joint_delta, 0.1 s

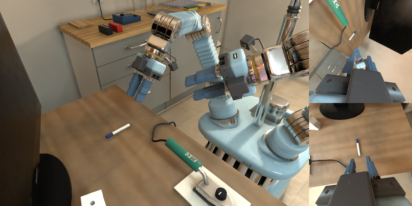R joints -17 16 10 73 -38 67 28, 599 -156 99, 59 -1 -81, -2 -100 0, 34. L joints -23 10 -5 74 27 55 50, 558 43 196, 49 -75 -45, 41 -25 87, 36. Torso joints 193. Camera 894 316 459, -50 -64 -58, -77 64 -4

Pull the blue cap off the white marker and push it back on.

R488458505524504525505500 L500500500500500499500500
